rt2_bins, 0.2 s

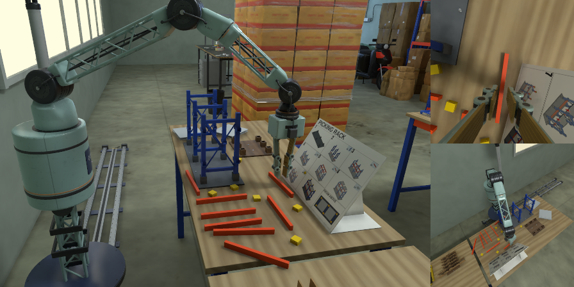R 913 -418 67, 0 0 -100, 100 1 0, 24. Base. Camera 294 -1469 658, 28 89 -37, 96 -29 1

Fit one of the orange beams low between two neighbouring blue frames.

0 128 128 120 128 128 128 220 128 128 128
